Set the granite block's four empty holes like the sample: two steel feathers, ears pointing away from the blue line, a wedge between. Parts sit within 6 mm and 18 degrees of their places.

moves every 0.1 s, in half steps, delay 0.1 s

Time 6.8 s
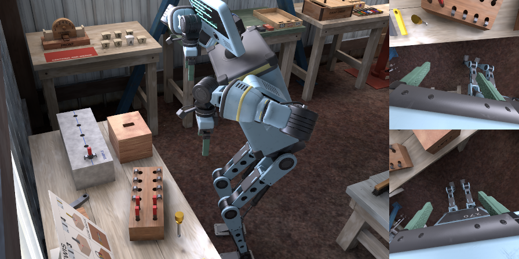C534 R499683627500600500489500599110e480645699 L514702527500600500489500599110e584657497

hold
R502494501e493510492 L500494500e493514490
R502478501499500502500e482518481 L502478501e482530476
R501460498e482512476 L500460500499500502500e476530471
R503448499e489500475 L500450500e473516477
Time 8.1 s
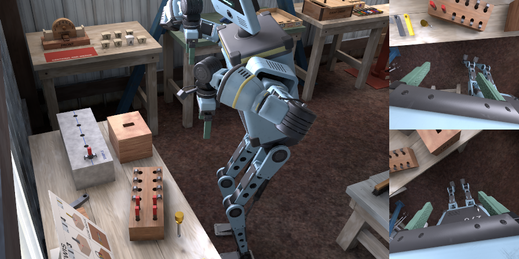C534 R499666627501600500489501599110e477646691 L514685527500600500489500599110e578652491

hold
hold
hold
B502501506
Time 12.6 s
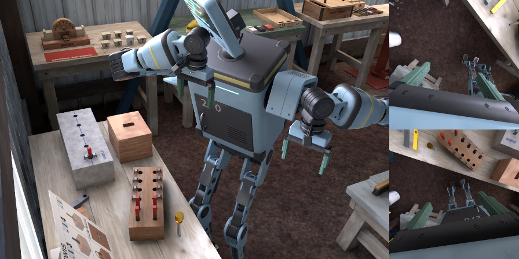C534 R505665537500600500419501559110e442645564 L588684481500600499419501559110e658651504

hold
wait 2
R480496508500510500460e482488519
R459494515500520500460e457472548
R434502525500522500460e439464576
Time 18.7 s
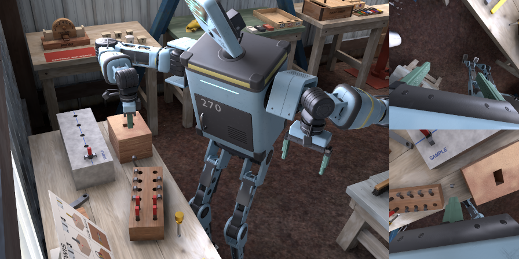C534 R437719579501600499480501598000e411667652 L588684481500600499419500559110e658651504

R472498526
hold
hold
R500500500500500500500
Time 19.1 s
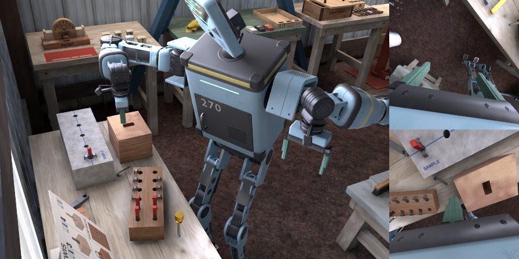C534 R433718582500600500478500598000e413667656 L588684480500600499419500559110e658651504

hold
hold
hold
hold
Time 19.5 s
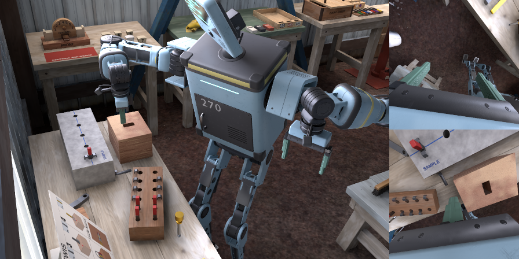C534 R433718583500600500478500598000e413667657 L588684481500600499419501559110e658651504

R501510479503496503536
R500524458506490506500
R501548443510488508500
R501572439510488508500
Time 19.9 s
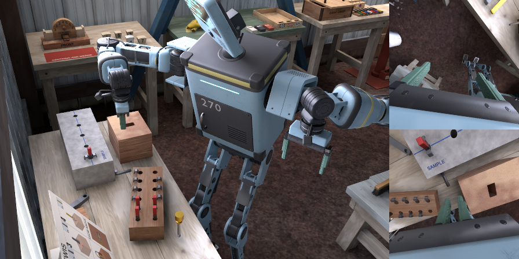C534 R433724575496600505473495596032e409668645 L588684481500600499419501559110e658651504

R501592451508488507500
R500602470505488508500
R498608487505490508500e499534455
R498606495505490508500
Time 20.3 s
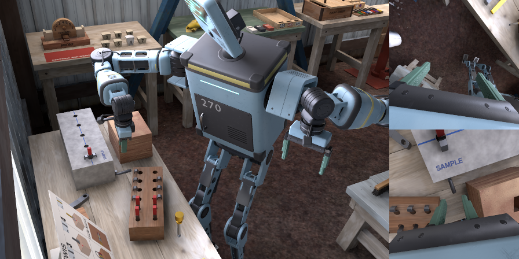C534 R433746568490599510465487593036e408676630 L588684481500600499419501559110e658651504

R499588497504494506500
R500566500
R500540500
R499520502
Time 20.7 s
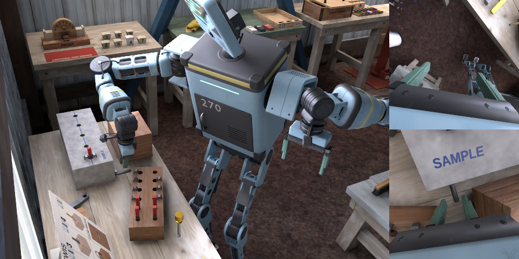C534 R433761567487598512463484591036e409682626 L588684481500600499419501559110e658651504

R500506500
hold
hold
R500500500
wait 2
R499518504495496496500
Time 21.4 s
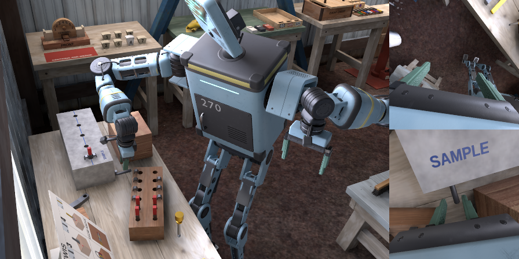C534 R433762567487598512463484592036e409682626 L588684481500600499419501559110e658651504

R497534509490494492500
R497540509488494491500
R497538508490494492500
R499530504493496495500
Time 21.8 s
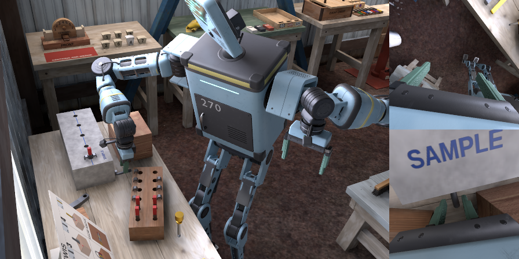C534 R433770569493600504458493590036e409685632 L588684481500600499419501559110e658651504

R500520500
R500512500
R502506501
R502506501
